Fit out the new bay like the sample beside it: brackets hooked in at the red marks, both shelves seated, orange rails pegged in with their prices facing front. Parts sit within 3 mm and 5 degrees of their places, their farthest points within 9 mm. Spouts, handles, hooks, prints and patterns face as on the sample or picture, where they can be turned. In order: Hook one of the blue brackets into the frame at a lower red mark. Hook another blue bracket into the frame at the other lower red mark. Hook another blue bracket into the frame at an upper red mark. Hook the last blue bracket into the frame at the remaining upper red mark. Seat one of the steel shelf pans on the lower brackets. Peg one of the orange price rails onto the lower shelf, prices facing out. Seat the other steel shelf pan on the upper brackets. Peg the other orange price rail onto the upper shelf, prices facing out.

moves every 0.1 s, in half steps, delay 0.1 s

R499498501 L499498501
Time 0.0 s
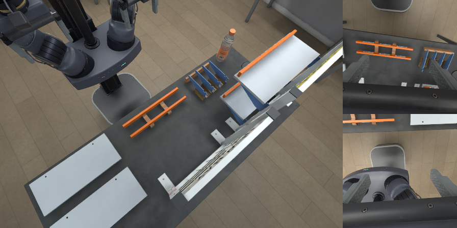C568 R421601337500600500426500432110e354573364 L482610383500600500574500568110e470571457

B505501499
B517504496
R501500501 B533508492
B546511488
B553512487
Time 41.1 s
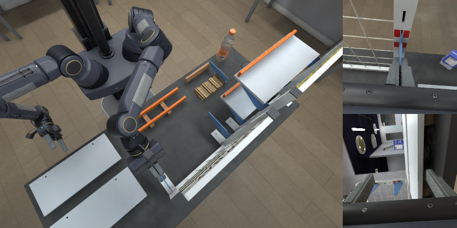C568 R379708282564504423497600503094e344631305 L504652250549564441423500436002e496617361

hold
L496498507501500501524
hold
hold
hold
hold
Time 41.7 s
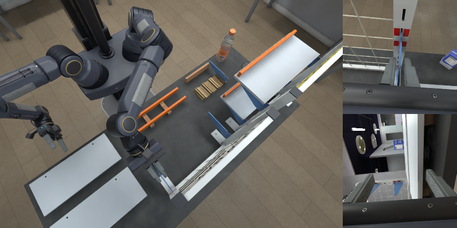C568 R379708282564504423497600503094e344631305 L503652250549564441423500436021e496616361

hold
L502498504
L499488507
L493474513
L485452522
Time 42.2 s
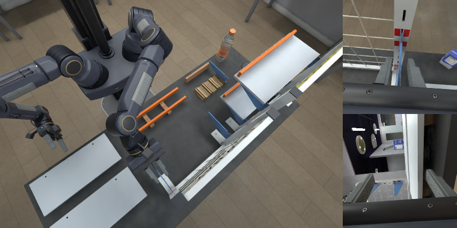C568 R379708282564504423497600503094e344631305 L503650251549564441423500436026e496615362

L483438533
L502450554
L525480576
L548510592
L555528596
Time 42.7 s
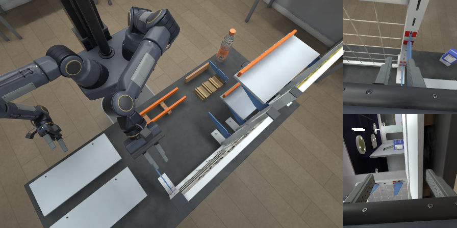C568 R379708282564504423497600503094e344631305 L504641263549564441423500436026e502606370

L559538597
L559538597
L558538596
L559538597
L559538597e542482584
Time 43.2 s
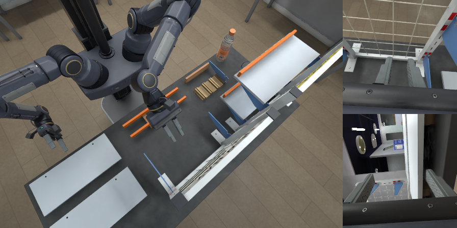C568 R379708282564504423497600503094e344631305 L518651287549564441423500436026e519596391

L558536596e535484582
L558536593
L559536595
L558536593
L558536596
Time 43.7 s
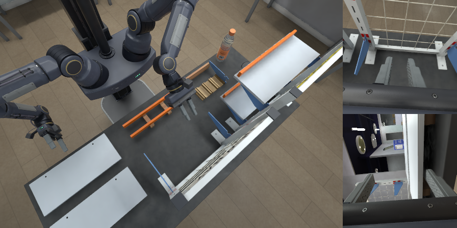C568 R379708282564504423497600503094e344631305 L533660311549564441423500436026e526591412

L558536596
L558536596
L556536595e498492572
L558538596
L559538595
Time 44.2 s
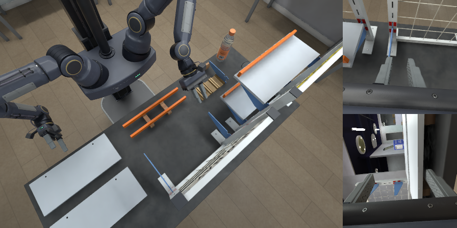C568 R379708282564504423497600503094e344631305 L548670335549564441423500436026e526587432

L558536593
L556534592
L558538596
L559538597
L558538596
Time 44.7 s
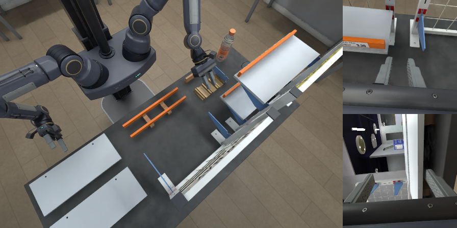C568 R379708282564504423497600503094e344631305 L563680359549564441423500436026e524587448

L558536596
L559536597
L559536595500500500500
L558538596
L556536595
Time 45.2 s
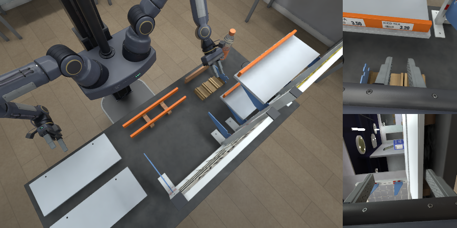C568 R379708282564504423497600503094e344631305 L578689383548564441423500437026e526596467

L554538595
L535542585
L513544570
L496536548
L489524529
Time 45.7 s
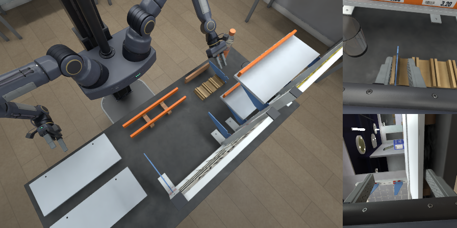C568 R380708282564504423497600503094e344631305 L587700404548564441423500437026e524610485

L489510512
L496502504
hold
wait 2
L500500500
L499502499
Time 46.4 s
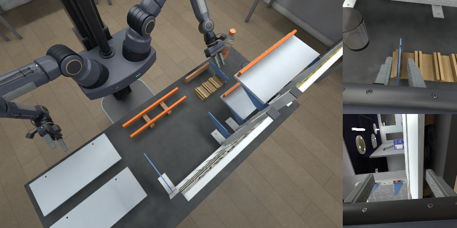C568 R379708282564504423497600503094e344631305 L585702406548564441423500437026e522613489

hold
L499500499
hold
hold
L500506500
L503514497
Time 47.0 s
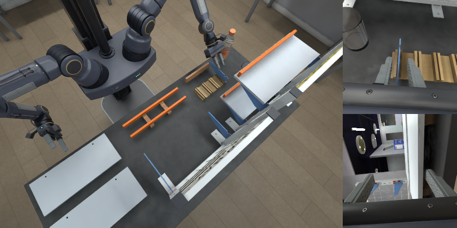C568 R379708282564504423497600503094e344631305 L585703406548564441423500436026e523614489

L507526496
L508536491
L508540488
L508540491
L507530493
